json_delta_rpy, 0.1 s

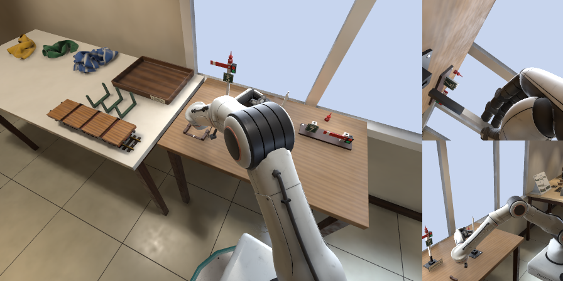R 590 268 175, 14 -99 -3, 99 14 -1, 6, tips 22 51 176, 34 79 178, 9 79 177, -15 61 79, -31 59 73. Base. Camera 5 198 738, 52 31 -80, 52 -85 0

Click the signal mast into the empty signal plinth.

{"arm": {"position": {"x": 0.3, "y": 0.5, "z": -1.2}, "rotation": {"roll": -0.2, "pitch": -0.4, "yaw": 0.5}, "grip": 0.00}}
